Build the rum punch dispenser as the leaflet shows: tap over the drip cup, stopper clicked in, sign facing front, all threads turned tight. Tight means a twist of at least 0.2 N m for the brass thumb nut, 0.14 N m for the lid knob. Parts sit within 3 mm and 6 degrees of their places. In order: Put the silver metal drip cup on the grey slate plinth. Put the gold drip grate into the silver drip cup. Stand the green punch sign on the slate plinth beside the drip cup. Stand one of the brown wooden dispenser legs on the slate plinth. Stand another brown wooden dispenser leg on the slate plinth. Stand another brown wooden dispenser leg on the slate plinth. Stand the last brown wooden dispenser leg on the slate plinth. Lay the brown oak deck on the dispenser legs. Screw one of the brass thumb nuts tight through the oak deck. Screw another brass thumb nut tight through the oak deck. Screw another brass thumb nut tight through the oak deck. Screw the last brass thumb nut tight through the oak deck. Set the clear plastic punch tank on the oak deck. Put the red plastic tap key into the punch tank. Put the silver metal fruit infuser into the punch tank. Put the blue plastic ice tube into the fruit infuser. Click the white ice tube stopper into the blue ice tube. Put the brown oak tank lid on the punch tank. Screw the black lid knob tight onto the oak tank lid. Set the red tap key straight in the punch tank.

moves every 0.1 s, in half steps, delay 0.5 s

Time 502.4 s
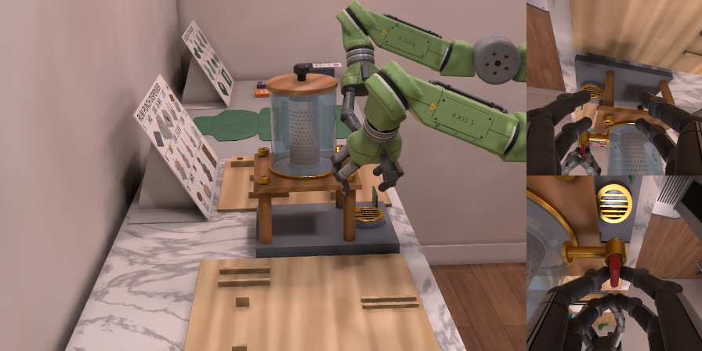C520 R550613622503584446600500506005t519490646i518512647m482506646r482495646e622581645 L542622575488582556402500479055t519536647i518464647m482465647r482535647e624593541

R502500499t500495500i500505500m500507500r500493500
Rt500489500i500510499m500512500r500486500
R504496500m500513500r500486500
R504488500t500493500i500506500
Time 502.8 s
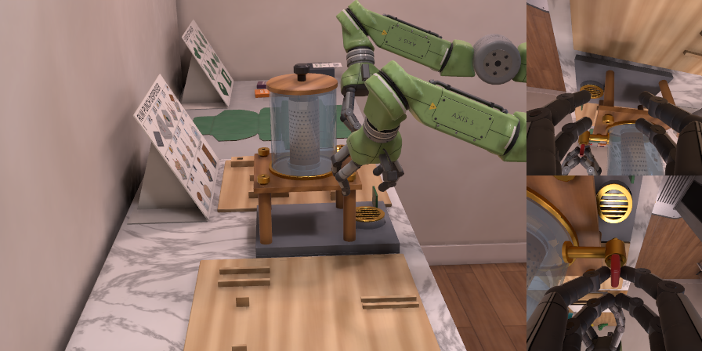C520 R550613622503584446600500506009t519489647i518514647m482508646r482493646e622581645 L542622575488582556402500479055t519536647i518464647m482465647r482535647e624593541

R503480501i500502500
R503472501
R503470503500504500500
R505480513499514503500r500499500
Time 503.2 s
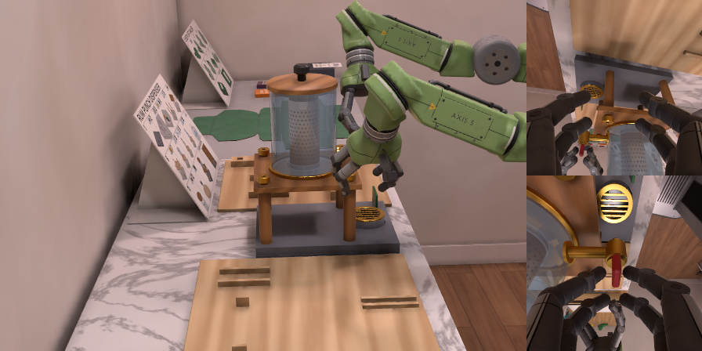C520 R550613622503584446600500506026t519479647i518522647m482518646r482482646e622581645 L542622575488582556402500479055t519536647i518465647m482465647r482535647e624593541

R510492531499524503500
R515504556497528503500e528532517 Le498498501
R521514576497528503500e530536523 Le498496501
R526524593498528501500
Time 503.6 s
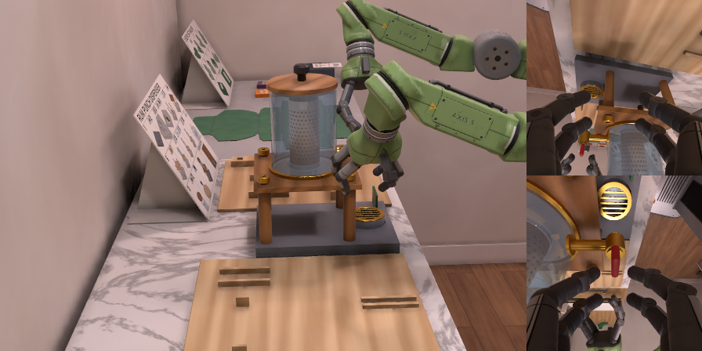C520 R550608622502584446600500504031t519477647i518524647m482523646r482477646e622578645 L542622575488582556402500479055t519536647i518465647m482465647r482535647e624593541

R529528602497528499500
R534534603497526499500
R537536595499526498500
R538534580499524498500
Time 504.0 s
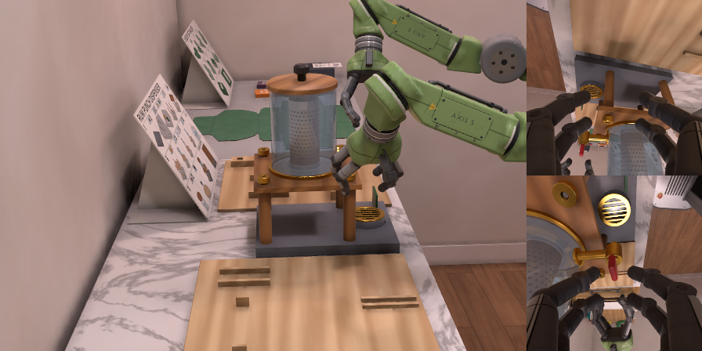C520 R553609633490583445599503485031t519477647i518524647m482523646r482476646e629584648 L542622574488582556402500479055t519536647i518464647m482465647r482535647e624593541

R536530565499520498500
R533522552499516498500
R528516538499514498500
R520510524502510499500
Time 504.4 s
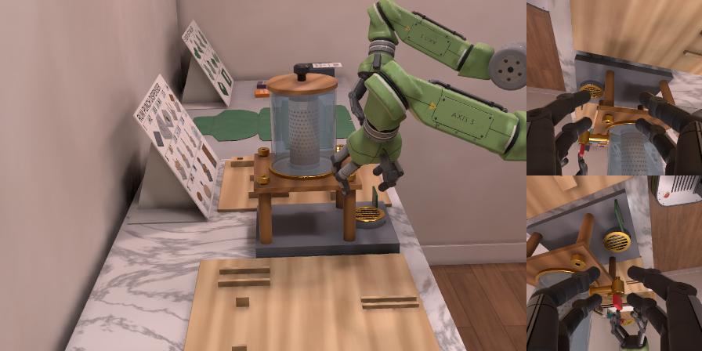C520 R559616654479582447594502465031t519477647i518524647m482523646r482476646e637588653 L542622575488582556402500479055t519536647i518465647m482465647r482535647e624593541

R512506515502506499500
hold
R504500500
hold
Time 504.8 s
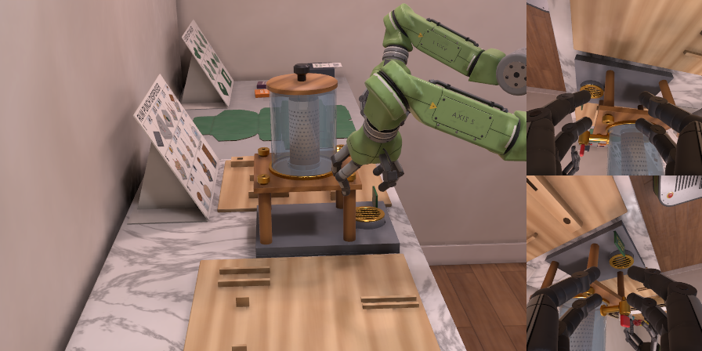C520 R566621666473581449588500453031t519477647i518524647m482523646r482476646e642591654 L542622575488582556402500479055t519536647i518464647m482465647r482535647e624593541

hold
hold
hold
R501498497
hold
